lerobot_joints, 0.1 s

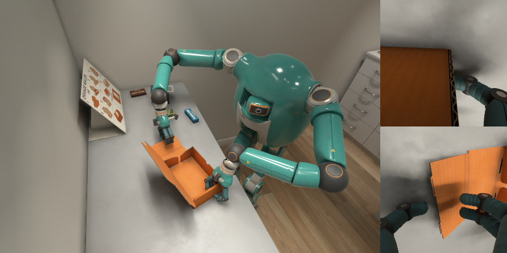R joints 77 74 -68 103 95 -62 -36, 500 -226 28, 12 31 -94, 16 93 32, 44, tips 0 -31 130, 12 30 130, -12 30 131. L joints 81 55 -72 109 58 -75 -20, 518 132 3, 36 -4 -93, 12 99 0, 5, tips 0 13 127, 12 -9 126, -12 -8 128. Torso joints 454. Base. Camera 906 428 831, -48 -56 -68, -77 64 2
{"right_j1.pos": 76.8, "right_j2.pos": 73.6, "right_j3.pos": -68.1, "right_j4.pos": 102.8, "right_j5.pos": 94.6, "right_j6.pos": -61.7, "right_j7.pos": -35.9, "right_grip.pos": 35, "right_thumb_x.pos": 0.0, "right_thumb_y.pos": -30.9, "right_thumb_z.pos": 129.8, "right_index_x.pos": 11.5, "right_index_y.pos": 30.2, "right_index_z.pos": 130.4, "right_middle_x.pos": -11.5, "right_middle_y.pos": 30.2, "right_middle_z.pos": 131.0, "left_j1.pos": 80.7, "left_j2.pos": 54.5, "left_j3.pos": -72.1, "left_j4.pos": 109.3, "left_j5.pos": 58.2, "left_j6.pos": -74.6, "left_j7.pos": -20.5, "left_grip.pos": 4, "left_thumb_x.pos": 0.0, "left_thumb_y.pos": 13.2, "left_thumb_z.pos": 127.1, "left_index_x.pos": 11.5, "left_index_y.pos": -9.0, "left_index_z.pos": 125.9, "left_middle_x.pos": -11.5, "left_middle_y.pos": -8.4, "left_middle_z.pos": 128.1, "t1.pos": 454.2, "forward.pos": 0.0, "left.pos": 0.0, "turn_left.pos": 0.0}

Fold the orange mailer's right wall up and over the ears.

{"right_j1.pos": 75.1, "right_j2.pos": 71.3, "right_j3.pos": -67.7, "right_j4.pos": 101.8, "right_j5.pos": 94.3, "right_j6.pos": -58.9, "right_j7.pos": -36.0, "right_grip.pos": 35, "right_thumb_x.pos": 0.0, "right_thumb_y.pos": -31.1, "right_thumb_z.pos": 129.6, "right_index_x.pos": 11.5, "right_index_y.pos": 30.4, "right_index_z.pos": 131.1, "right_middle_x.pos": -11.5, "right_middle_y.pos": 30.3, "right_middle_z.pos": 130.9, "left_j1.pos": 80.0, "left_j2.pos": 53.9, "left_j3.pos": -73.0, "left_j4.pos": 108.6, "left_j5.pos": 57.2, "left_j6.pos": -74.1, "left_j7.pos": -20.5, "left_grip.pos": 0, "left_thumb_x.pos": 0.0, "left_thumb_y.pos": 3.3, "left_thumb_z.pos": 123.2, "left_index_x.pos": 11.5, "left_index_y.pos": -5.2, "left_index_z.pos": 126.6, "left_middle_x.pos": -11.5, "left_middle_y.pos": -2.2, "left_middle_z.pos": 125.7, "t1.pos": 453.4, "forward.pos": 0.0, "left.pos": 0.0, "turn_left.pos": 0.0}
